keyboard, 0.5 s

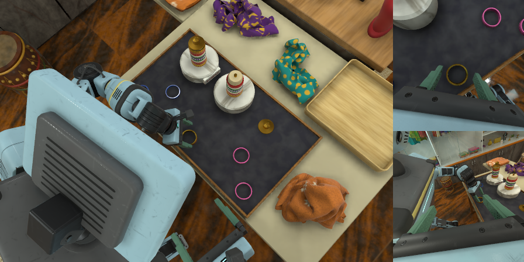R -54 648 -10, -57 40 72, 79 3 61, 110. L -113 946 278, 41 91 0, -1 1 -100, 72. Base. Camera 1004, -8 95 29, 100 9 0

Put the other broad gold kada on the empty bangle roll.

L> a1 f7 s1
